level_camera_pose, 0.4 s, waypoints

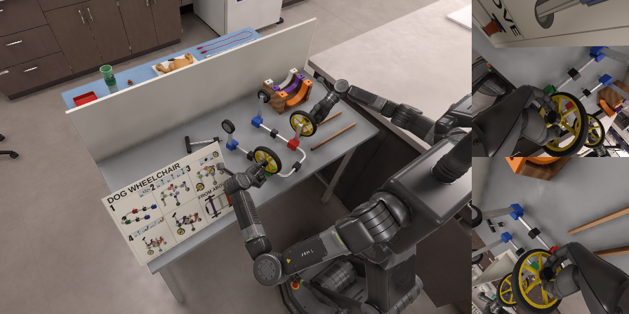R 364 1018 967, -66 0 -76, -20 97 17, 20, tips 14 28 124, 24 63 126, 6 62 125, -10 43 56, -22 42 51. L 145 1017 710, 66 0 75, 4 -100 -4, 36, tips 14 -21 124, 24 -72 125, 7 -72 126, -10 -40 66, -21 -39 59. Base. Camera 1179, 3 81 59, 100 -3 0
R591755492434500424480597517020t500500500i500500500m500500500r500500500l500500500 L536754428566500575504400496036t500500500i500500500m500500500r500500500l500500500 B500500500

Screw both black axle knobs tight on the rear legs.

R591755492435500424480597517005t502517495i498492497m500493497 L536754428566500575504400496022t501493500i500507500m500509499
